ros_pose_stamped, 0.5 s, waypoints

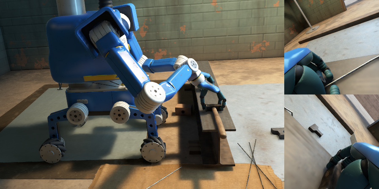R 527 -88 219, 0 -7 -100, 100 -1 0, 56, tips 14 12 124, 24 77 125, -2 89 125. L 538 201 198, 26 -17 -95, -84 -53 -14, 7, tips 18 -30 106, 18 -61 108, 6 -43 74. Base. Camera 379 -1467 784, -12 94 -33, 99 10 -8
right_pose: {position: {x: 0.5268, y: -0.0877, z: 0.2192}, orientation: {x: 0.711, y: 0.702, z: -0.023, w: 0.025}}
right_gripper: {position: 0.0564}
right_thumb: {thumb_x: 0.0143, thumb_y: 0.0118, thumb_z: 0.1243}
right_index: {index_x: 0.0240, index_y: 0.0773, index_z: 0.1251}
right_middle: {middle_x: -0.0017, middle_y: 0.0890, middle_z: 0.1253}
left_pose: {position: {x: 0.5385, y: 0.2013, z: 0.1981}, orientation: {x: 0.861, y: -0.483, z: 0.155, w: 0.009}}
left_gripper: {position: 0.0069}
left_thumb: {thumb_x: 0.0176, thumb_y: -0.0304, thumb_z: 0.1061}
left_index: {index_x: 0.0184, index_y: -0.0613, index_z: 0.1077}
left_middle: {middle_x: 0.0065, middle_y: -0.0433, middle_z: 0.0737}
base: {forward: 0.0000, left: 0.0000, turn_left: 0.000}

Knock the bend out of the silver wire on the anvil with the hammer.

right_pose: {position: {x: 0.5274, y: -0.0890, z: 0.2195}, orientation: {x: 0.711, y: 0.702, z: -0.032, w: 0.018}}
right_gripper: {position: 0.0413}
right_thumb: {thumb_x: 0.0180, thumb_y: 0.0488, thumb_z: 0.1157}
right_index: {index_x: 0.0200, index_y: 0.0585, index_z: 0.1213}
right_middle: {middle_x: 0.0038, middle_y: 0.0731, middle_z: 0.1233}
left_pose: {position: {x: 0.5385, y: 0.2016, z: 0.1961}, orientation: {x: 0.862, y: -0.483, z: 0.155, w: 0.008}}
left_gripper: {position: 0.0073}
left_thumb: {thumb_x: 0.0167, thumb_y: -0.0295, thumb_z: 0.1066}
left_index: {index_x: 0.0184, index_y: -0.0611, index_z: 0.1077}
left_middle: {middle_x: 0.0065, middle_y: -0.0430, middle_z: 0.0739}
base: {forward: -0.0001, left: 0.0001, turn_left: 0.000}
